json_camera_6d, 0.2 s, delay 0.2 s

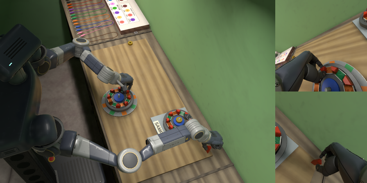R 345 264 1254, 6 73 68, 92 -30 24, 12, tips 15 28 124, 15 66 125, 7 43 74, -10 40 66, -21 39 60. L -59 -7 1453, 0 61 79, -72 55 -43, 2, tips 15 -34 124, 16 -58 126, 6 -45 63, -10 -43 56, -22 -41 51. Base. Camera 2011, 0 -62 -79
{"right": {"position": [0.345, 0.264, 1.254], "rotation": [-0.384, -0.609, 0.694, 0.921, -0.303, 0.244], "gripper": 0.012, "thumb": [0.015, 0.028, 0.124], "index": [0.015, 0.066, 0.125], "middle": [0.007, 0.043, 0.074], "ring": [-0.010, 0.040, 0.066], "little": [-0.021, 0.039, 0.060]}, "left": {"position": [-0.059, -0.007, 1.453], "rotation": [0.697, 0.569, -0.436, -0.717, 0.550, -0.428], "gripper": 0.002, "thumb": [0.015, -0.034, 0.124], "index": [0.016, -0.058, 0.126], "middle": [0.006, -0.045, 0.063], "ring": [-0.010, -0.043, 0.056], "little": [-0.022, -0.041, 0.051]}, "base": [0.000, 0.000, 0.000]}

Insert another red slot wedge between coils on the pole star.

{"right": {"position": [0.345, 0.267, 1.255], "rotation": [-0.392, -0.607, 0.691, 0.918, -0.309, 0.249], "gripper": 0.001, "thumb": [0.015, 0.035, 0.124], "index": [0.016, 0.058, 0.125], "middle": [0.007, 0.043, 0.074], "ring": [-0.010, 0.040, 0.066], "little": [-0.021, 0.039, 0.059]}, "left": {"position": [-0.059, -0.006, 1.454], "rotation": [0.697, 0.569, -0.436, -0.717, 0.550, -0.428], "gripper": 0.006, "thumb": [0.015, -0.031, 0.124], "index": [0.016, -0.061, 0.126], "middle": [0.006, -0.045, 0.064], "ring": [-0.010, -0.043, 0.056], "little": [-0.021, -0.041, 0.052]}, "base": [0.000, 0.000, 0.000]}
